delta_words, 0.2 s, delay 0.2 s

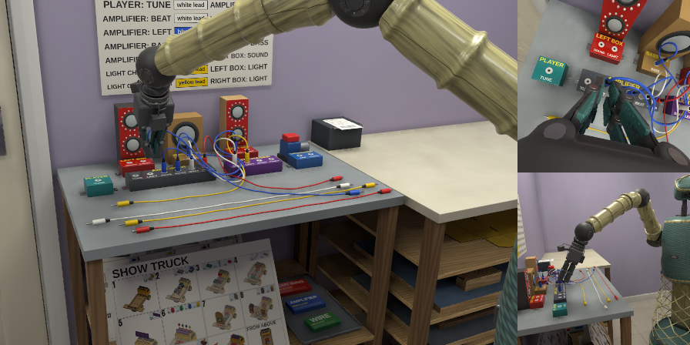R -248 391 1246, -17 88 44, 91 -3 42, 11. Base. Camera 503, 1 34 94, 100 -3 0

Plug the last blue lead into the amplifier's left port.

R down 11 away 3 close 11 B500500500
